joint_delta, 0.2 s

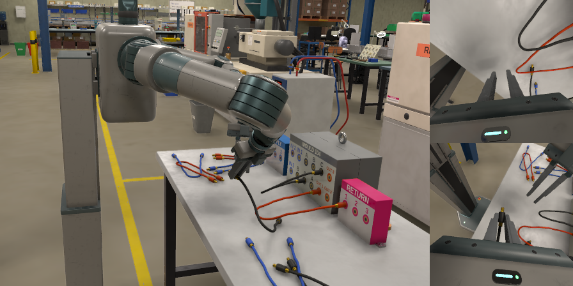R joints 83 69 -112 130 -75 44 -61, 368 -202 1047, -17 61 -77, 96 27 0, 17. L joints 78 20 -102 111 -98 62 -27, 451 -47 1002, -15 -29 -95, 89 -46 0, 29. Torso joints 894. Base. Camera -99 -1466 1544, 29 92 -28, 96 -29 3

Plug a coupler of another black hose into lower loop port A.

R546542538517658597370483 L483472503465502488491500 T501 B500500500
